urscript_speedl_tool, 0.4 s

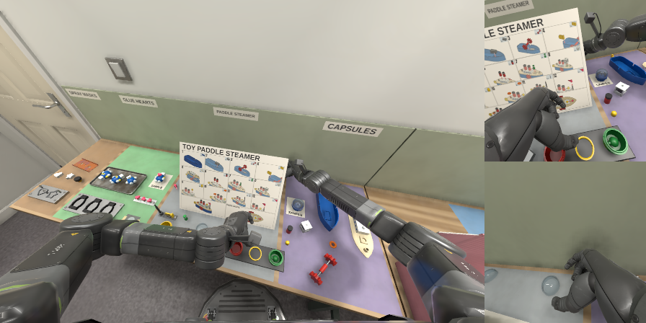R 172 618 524, -70 67 23, 32 0 95, 42, tips 15 8 125, 15 85 126, 6 44 74, -10 40 66, -21 39 59. L 30 581 221, 44 90 -2, -5 0 -100, 40, tips 15 -9 124, 15 -84 125, 7 -44 74, -10 -41 66, -21 -39 60. Base. Head -1 46. Camera 676, 0 72 69, 100 0 0

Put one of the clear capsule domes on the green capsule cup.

speedl(in_tool([0.014, 0.004, 0.095, 0.00, 0.00, 0.00]), a=5) # right
rq_move(144) # right
set_thumb([0.000, 0.000, 0.000]) # right
set_index([0.000, 0.000, 0.000]) # right
set_middle([0.000, 0.000, 0.000]) # right
set_ring([0.000, 0.000, 0.000]) # right
set_little([0.000, 0.000, 0.000]) # right
speedl(in_tool([0.000, 0.000, 0.000, 0.00, 0.00, 0.00]), a=5) # left
rq_move(149) # left
set_thumb([0.000, 0.000, 0.000]) # left
set_index([0.000, 0.000, 0.000]) # left
set_middle([0.000, 0.000, 0.000]) # left
set_ring([0.000, 0.000, 0.000]) # left
set_little([0.000, 0.000, 0.000]) # left
set_base([0.000, 0.000, 0.000])
set_head([0.00, 0.00])
